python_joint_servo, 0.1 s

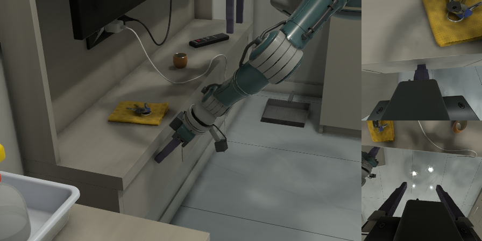R joints 94 7 -84 94 -86 97 -92, 294 17 349, 0 0 -100, 0 -100 0, 80. L joints 36 55 -83 86 4 -30 83, 402 293 83, 64 0 -77, 0 -100 0, 0. Torso joints 530. Camera -57 1306 762, 33 -82 -46, -93 -35 -3
right.servo_j([1.636, 0.117, -1.457, 1.640, -1.498, 1.687, -1.609])
right.gripper.move(0.080)
left.servo_j([0.637, 0.968, -1.457, 1.496, 0.069, -0.527, 1.445])
left.gripper.move(0.000)
torso.move(0.530)

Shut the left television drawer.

left.servo_j([0.604, 0.999, -1.441, 1.553, 0.034, -0.550, 1.470])
left.gripper.move(0.015)
